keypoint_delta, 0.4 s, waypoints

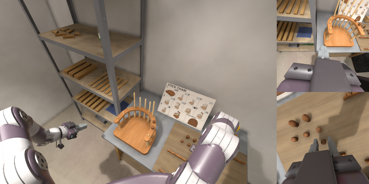R 420 939 352, 29 90 31, 73 0 -69, 34. L -342 700 423, 53 57 63, 75 3 -66, 0. Base. Camera 1774, 0 69 73, 100 0 0

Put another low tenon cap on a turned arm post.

R499526500500500500500500500 L500500500503500497496500503 B500500500
